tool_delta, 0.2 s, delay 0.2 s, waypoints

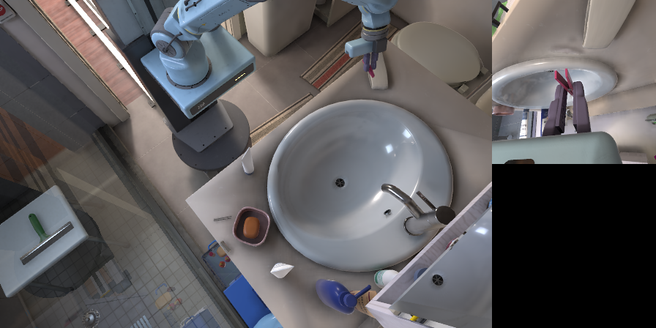R 319 787 592, 13 90 -42, 96 -2 27, 10. Camera 1755, -7 94 34, 100 8 0

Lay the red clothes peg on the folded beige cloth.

R530529515499501494490
